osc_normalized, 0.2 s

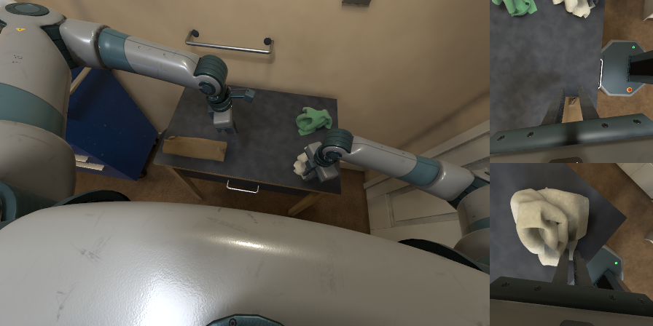R 406 -205 775, 0 0 -100, -89 -45 0, 12. L 469 101 912, 3 -17 -99, -99 -17 0, 30. Base. Camera 114 9 1471, 41 6 -91, 15 -99 0

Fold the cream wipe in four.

[0.013, 0.012, 0.006, 0.001, -0.008, 0.001, 0.88, 0.000, 0.000, 0.000, 0.000, 0.000, 0.000, 0.53, 0.000, 0.000, 0.000]
